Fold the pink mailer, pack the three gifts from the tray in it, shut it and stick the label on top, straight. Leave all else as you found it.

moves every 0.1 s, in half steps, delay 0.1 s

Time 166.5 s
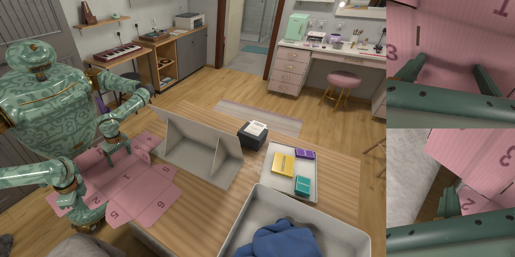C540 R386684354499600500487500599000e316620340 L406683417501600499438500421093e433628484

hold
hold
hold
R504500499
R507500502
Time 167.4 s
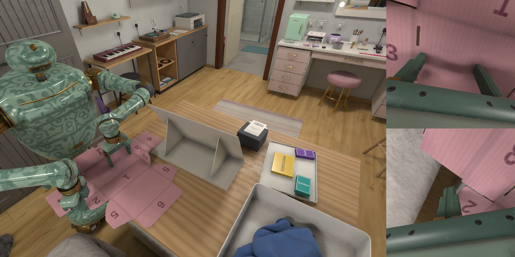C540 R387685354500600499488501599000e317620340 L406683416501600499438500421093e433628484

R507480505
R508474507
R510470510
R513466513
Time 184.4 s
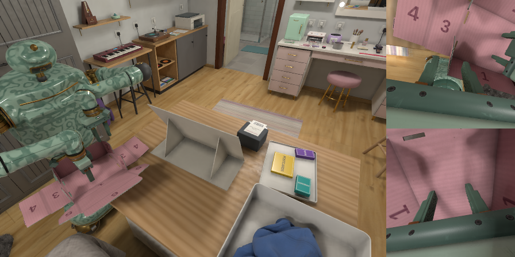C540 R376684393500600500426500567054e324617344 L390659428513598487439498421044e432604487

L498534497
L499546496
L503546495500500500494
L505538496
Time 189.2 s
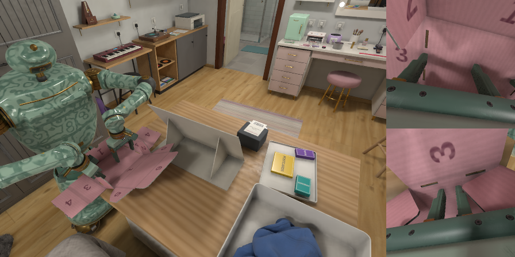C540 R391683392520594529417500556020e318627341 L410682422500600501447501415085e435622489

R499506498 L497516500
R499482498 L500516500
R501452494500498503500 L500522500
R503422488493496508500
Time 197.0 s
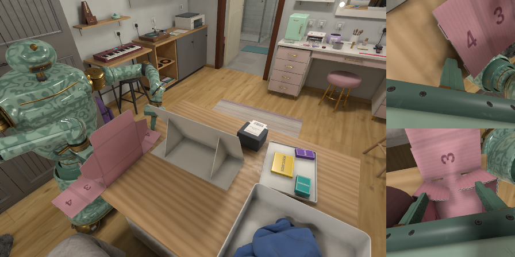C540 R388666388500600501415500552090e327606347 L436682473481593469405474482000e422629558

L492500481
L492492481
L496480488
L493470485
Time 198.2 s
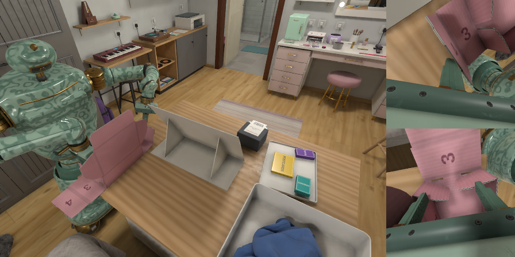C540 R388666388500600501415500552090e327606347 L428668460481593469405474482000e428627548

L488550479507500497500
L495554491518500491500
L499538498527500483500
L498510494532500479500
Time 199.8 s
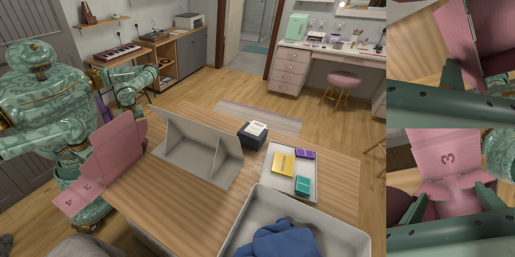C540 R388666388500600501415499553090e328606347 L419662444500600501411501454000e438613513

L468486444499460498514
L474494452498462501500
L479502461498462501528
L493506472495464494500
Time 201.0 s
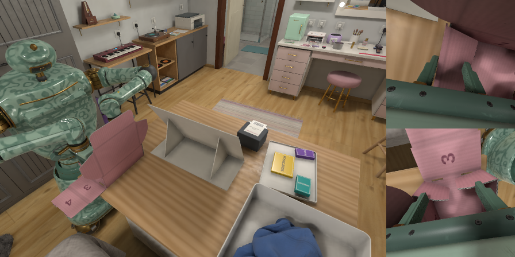C540 R388666388500600501415499552090e327606347 L419672428530594482448500415038e437613501

L526538494486500476483
L518524501490502485500
L514520504498500494490
R497520500 L519522505502498499490
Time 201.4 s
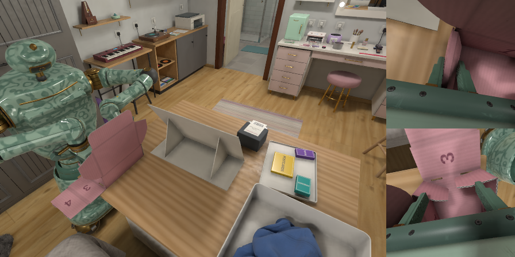C540 R387666388499600501415499553090e328606347 L421675428539588473447498415023e438617503

L527524504504498499490
R497522500 L527528502506498498490
L521532504507498497490
L519540505
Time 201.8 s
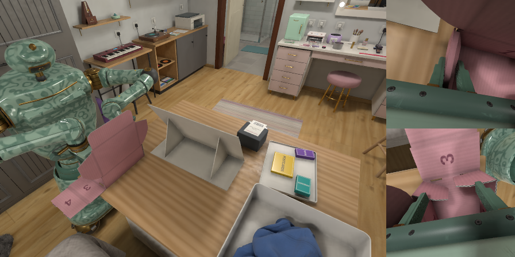C540 R387666388499600501415499552090e328606347 L422675428538588472446497416021e438618505

L519548505
L518556506
R506504498501500502500 L506504498501500502500
hold
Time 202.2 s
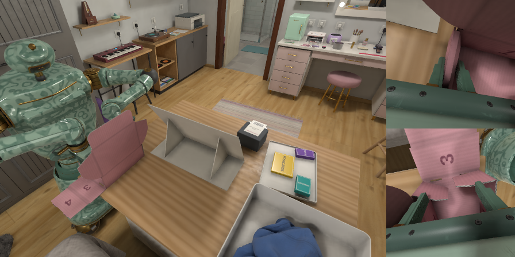C540 R387666387499600502415498553090e328606347 L423676428539587470446495416021e438619505

L506500498503500500490
L498500501503500498491
hold
hold
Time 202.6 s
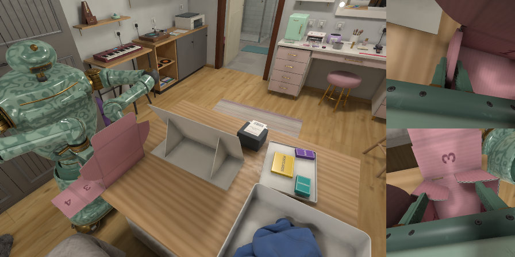C540 R388666387499600501415499553090e328606347 L423676428539587470446495416016e438619506

hold
hold
R498504497 L507502492509502498514
R495504494 L511506488515504496500
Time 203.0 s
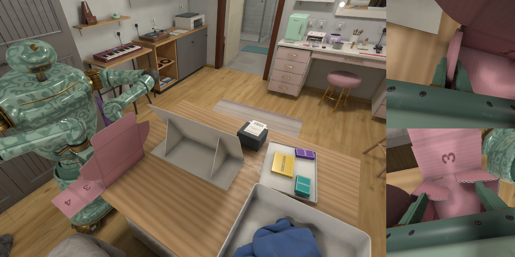C540 R388666387499600501415499553090e328606347 L423676427539587470446496416018e438619506

R495504494 L512518490518502493500
L509528498517498492500
L506524501
L501514502503498498470
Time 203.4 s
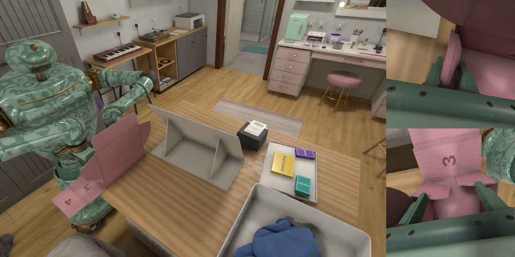C540 R387666386499600502415498552090e327606347 L426680426542588480445508417031e437618498

L501506502
L502506503500500500500
L505506503497500502500
L505506506495502504500
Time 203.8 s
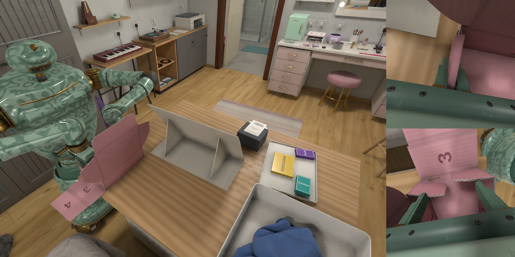C540 R387666386499600501415499552090e327606347 L425680426540588476445502417009e438620502

L505504506498502501500
hold
hold
L502506503502500499508
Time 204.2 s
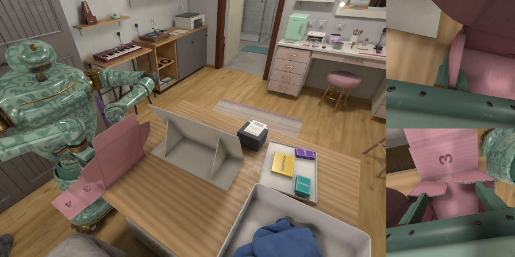C540 R387666386499600502415498552090e327606347 L426680426539588474444500417009e438620503

L501510502
L500516500
L498522501
L498526501
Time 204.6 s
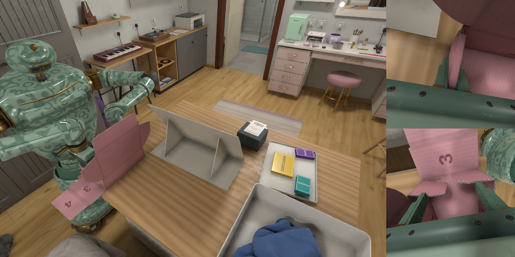C540 R387666386499600501415499552090e327606347 L426680426539588474444500417010e438621503

L501526502
L501526502
L501528502
L501528502500502497500
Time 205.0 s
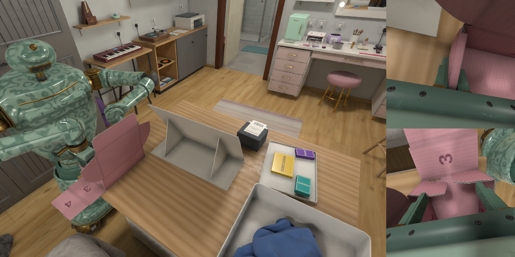C540 R387666386499600501415499552090e327606347 L426681426538589475445501417010e438621503

hold
L503528500
hold
hold
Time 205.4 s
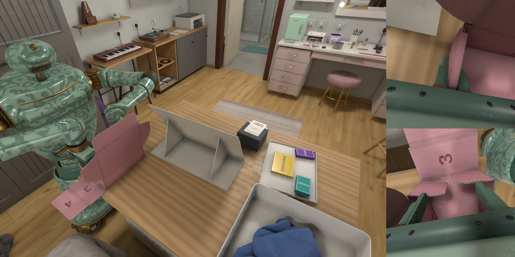C540 R387666386499600501415499552090e327606347 L426681426538589476445501417010e438621503

R499492496 L503522500499502496510
R498480491 L502518499499502496504
R498482488 L503516500
R497496490
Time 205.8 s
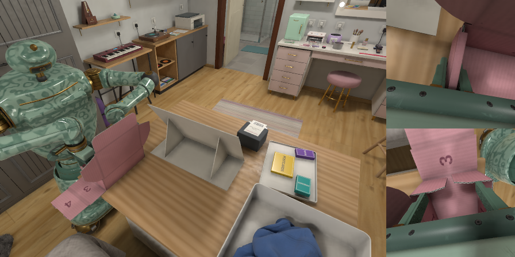C540 R387663385499600502415498552090e326604347 L425682426537590476444501417014e438621503

R498510494 L503516500
R499514498
R503514500
R503510500500500500492
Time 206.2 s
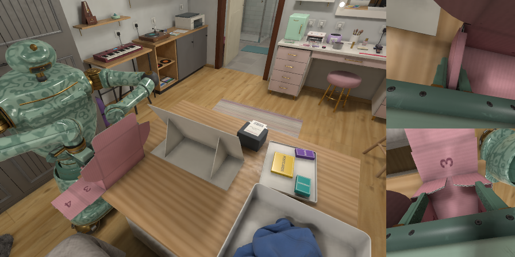C540 R386665384498600502415498552090e325605346 L425682426537590476444501417014e438621503

R503506500
R500504500500500500492
R502506499
hold
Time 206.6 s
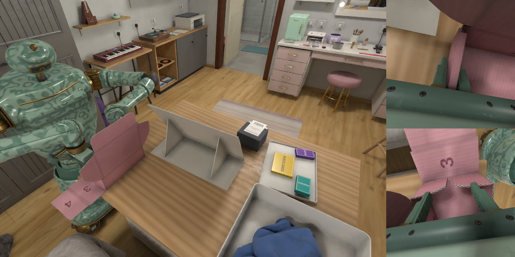C540 R386666385499600502415498552074e325606346 L425681426537590476444501417014e438621503

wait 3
R503510500
R503514500500500500492
R502518503
R501516504
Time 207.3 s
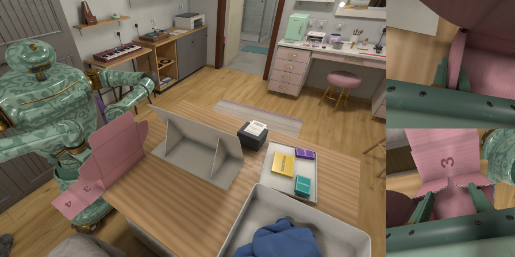C540 R387666385500600501415499553065e325606346 L425681426537590476444501417014e438621503

hold
R500514503 L503514500498500494494
R497502502 L503506500
R496488501501500502475 L502498499
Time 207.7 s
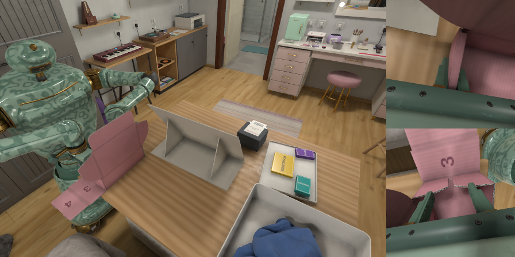C540 R387666385499600501415499553066e326606346 L425681426537590476444501417010e438621503

R490468498501500502500 L502496499
R481454492502498499460 L501496502498500494497
R468466485503486495460 L503498510499500496504
R456488474508476491500 L507500518
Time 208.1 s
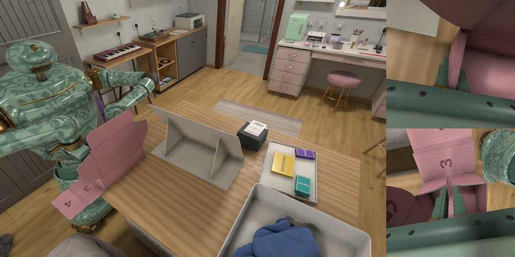C540 R383659383501600502413499549000e321602345 L426681427539589475444501417009e438621503

R449504462510470487500 L507500525
R444514453510470487500 L508500532
R448524447508470488500 L507500535
R452530443507468487500 L510500535
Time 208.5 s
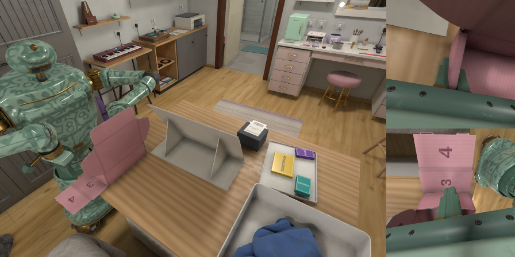C540 R372662374509599510405505530000e302607338 L427681433539588475444501417009e438621510

R457536443509468485500 L510500528502498499500
R459540443510470487500 L506502521502498499506
R466550451508470488500 L503508513
R474560462508470488500 L502516506
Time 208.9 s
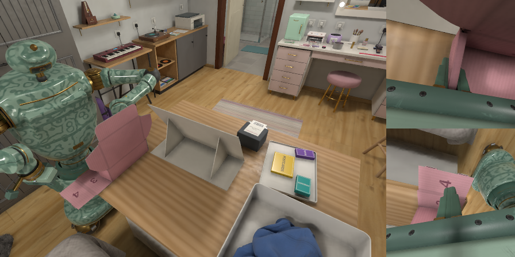C540 R364670362516597519401514508000e285615335 L429681437539589475445501417010e438621515

R487570480510470487500 L501516502
R498572497509470485500
R505562506506474488500
R505546506505478491500
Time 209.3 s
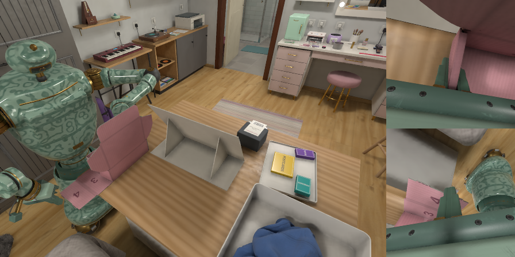C540 R363684360520594529403523489000e281622335 L429681437537590476445501417010e438621515

R504524505
R501508502500496497500
hold
hold
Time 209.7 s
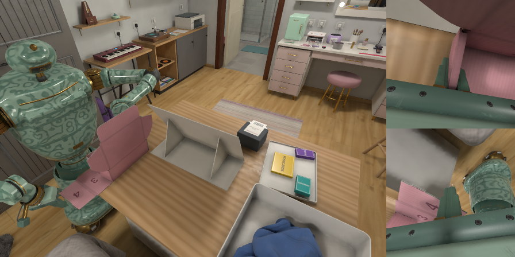C540 R363688361520593531405526484000e281624335 L429681437537590476445501417010e438621515

hold
hold
R498498501
R500496503
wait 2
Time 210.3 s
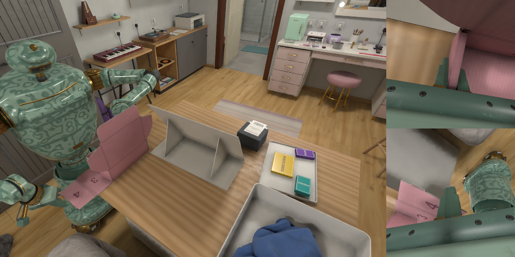C540 R363687361520593531405526484000e281623335 L429681437537590476445501417010e438621515

R500500500
hold
R504500505 L501514502
R512498511 L501516502
R513494513
R509486508
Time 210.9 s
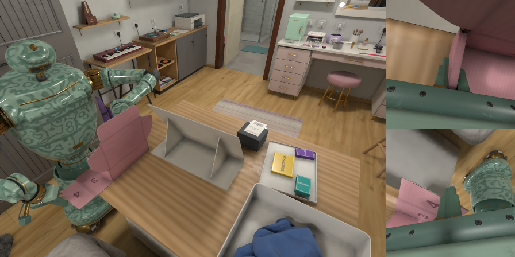C540 R364687362520593531405526484000e283623335 L429681437537590476445501417010e438621515

R507474505
R506466508
R510462512
R511458517
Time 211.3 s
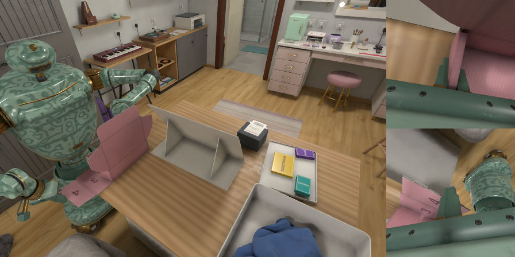C540 R365681363520593531405526484000e283621335 L429681437537590476445501417010e438621515

R516458523e516478500
R520460528
R523464532
R523468535
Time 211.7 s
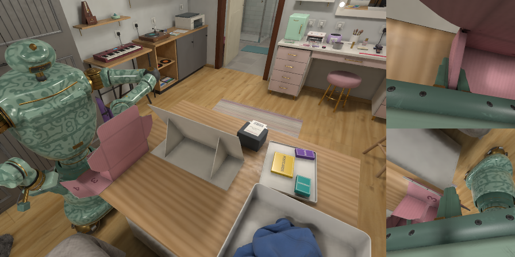C540 R368672368520593531405526484000e287617335 L429681437538590476445501417010e438621515

R524474537
R523480535
R521502529498500501500
R516536523497500502500
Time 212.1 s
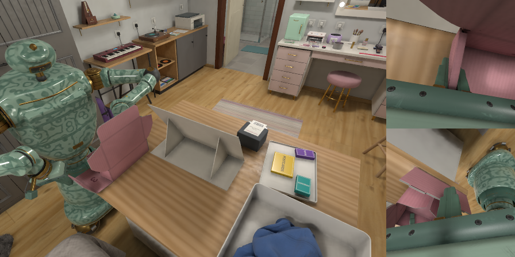C540 R373669374520593530405526484000e293616335 L429681437538590476445501417010e438621515

R510552515489500509500
R501546504478500515500
R501522502469500519500
R506498508468500521500
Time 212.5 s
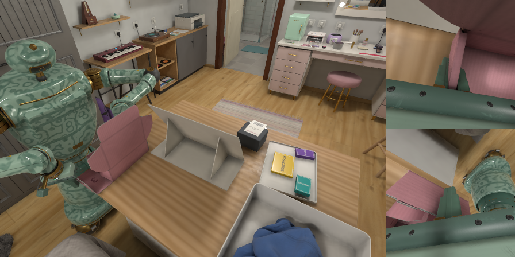C540 R373677376513597520403517482000e299617336 L429681437538590476445501417010e438621515

R511474514471500518500
R518460519476500514500
R523452525485492510500
R527448534494478505500
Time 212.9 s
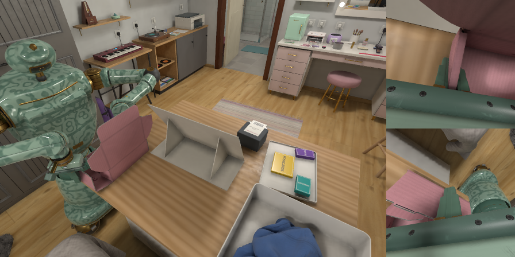C540 R376670380500600501402500478000e315606342 L429681437538590476445501416010e438621515

R532450543498466501500
R537458552500460500500
R538470557500460500500
R538482557500462500500
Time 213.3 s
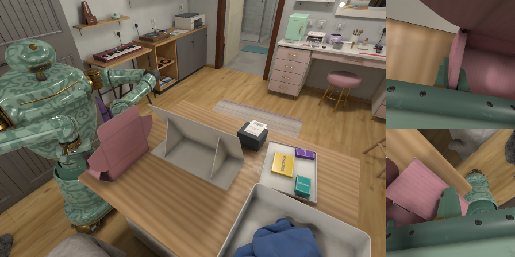C540 R382662388499600500410499456000e322601346 L429681437538590476445501417010e438621515

R533492551502462499514
R527500543502462499500
R522504528499462496520
R520506512493464491500
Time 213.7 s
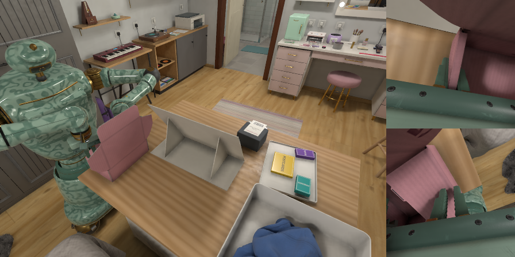C540 R389661398500600499428500431033e333598353 L429681437538590476445501417010e438621515

R520510499488466484524
R521520494484470480500
R524532491483478478500
R524544488484490477500
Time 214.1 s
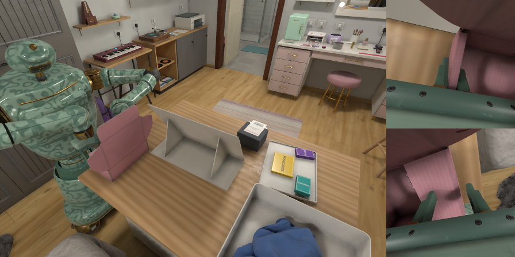C540 R392664398512599491443500418057e333598354 L429681437538590476445501417010e438621515

R523550487484498477490
R517548483483500475500
R516542482483500475490
R515538480483500475500
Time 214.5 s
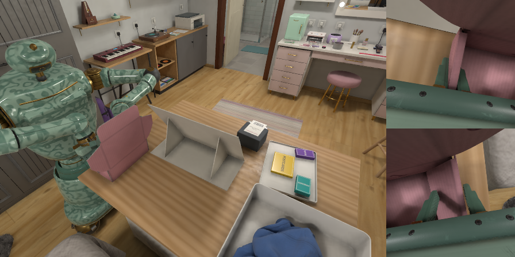C540 R397674395531593479445500416038e335602354 L429681437538590476445501417010e438621515

R513532482483502483495
R510526484485502497500
R504522486488502504500
R501514489
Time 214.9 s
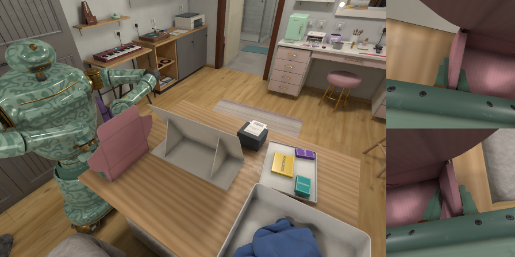C540 R399680392536588470445495417034e338603356 L429681437538590476445501417010e438621515

R498510491497502502490
R497510490498502501490
R497510490501502502490
R497510490507500497490
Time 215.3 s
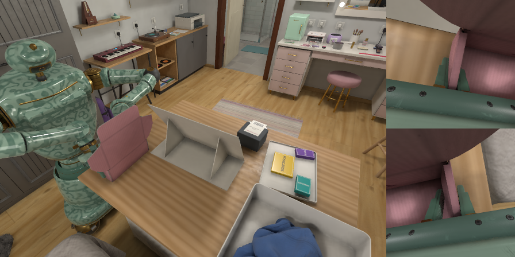C540 R399680391538588472445497417021e336604354 L429681437538590476445501417010e438621515

R498510491507500497490
R498508491501500502491
R501508494497500505493
R502508496497502505494
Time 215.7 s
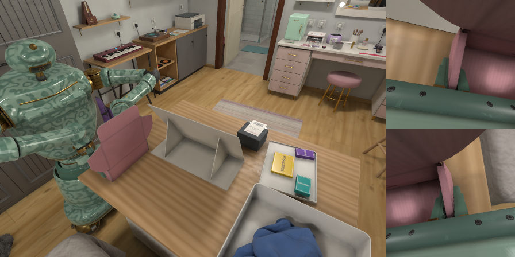C540 R398680390540588475445501416010e334605352 L429681437538590476445501417010e438621515

R502508499500500503495
R502508499501500502495
hold
R502510499501500502508
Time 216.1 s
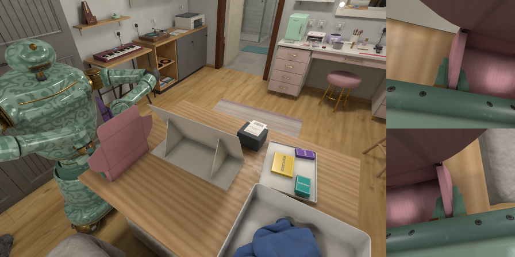C540 R398680390540588474445500416009e334605352 L429681437538590476445501417010e438621515

R502516499
R500520500
R500522500
R502522499
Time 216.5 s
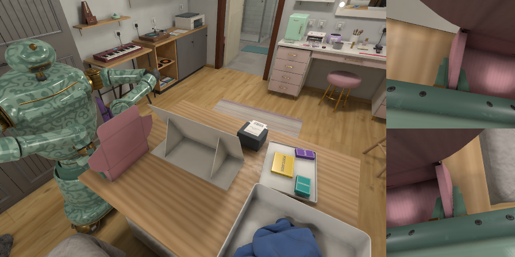C540 R398681390539589475445500416010e334606352 L429681437538590476445501417010e438621515

R502524499
R502526499
R502526499
R502528499
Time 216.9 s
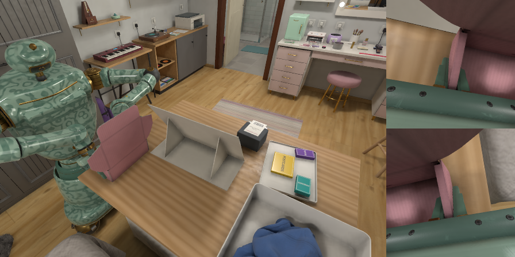C540 R398682390538589475445500416010e334606352 L429681437538590476445501417010e438621515

R503528498498500497500
hold
hold
hold
